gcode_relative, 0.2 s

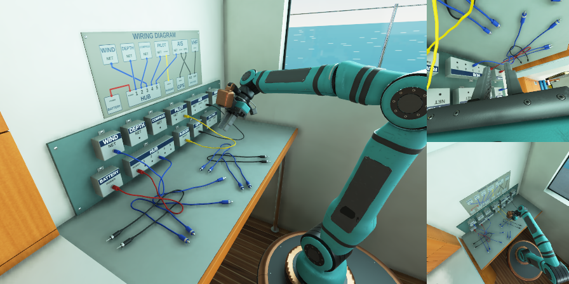R 517 -53 182, 30 64 -71, -91 42 0, 24. Camera 107 696 531, 47 -76 -44, -86 -51 -4

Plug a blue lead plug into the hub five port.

G91 G1 X9.1 Y11.0 Z-30.6 A0.3 B-0.2 C11.2 S23.6
